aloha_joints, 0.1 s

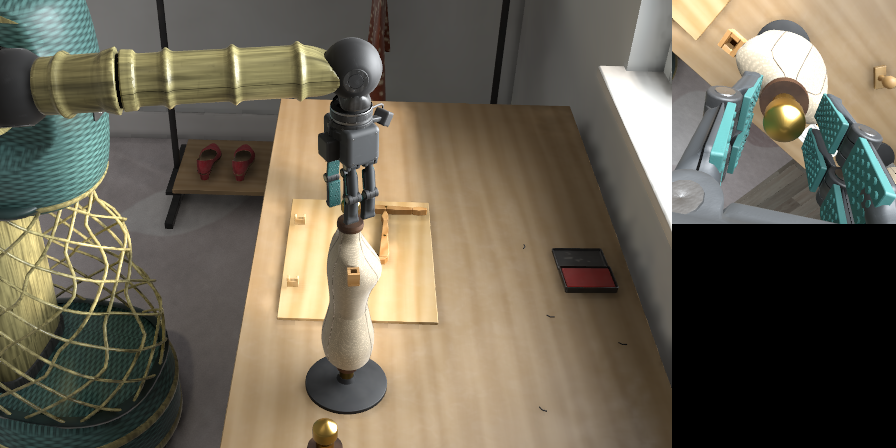R joints 133 45 48 75 119 90 -21, 836 -452 405, 1 0 -100, 64 -77 1, 44. Torso joints 576. Base. Camera 1039 -1628 1220, -15 80 -58, 98 20 1
[2.323, 0.792, 0.844, 1.301, 2.085, 1.569, -0.373, 0.39, 0.576, 0.000, 0.000, 0.000]

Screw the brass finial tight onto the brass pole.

[2.294, 0.810, 0.900, 1.303, 2.051, 1.594, -0.800, 0.39, 0.576, 0.000, 0.000, 0.000]
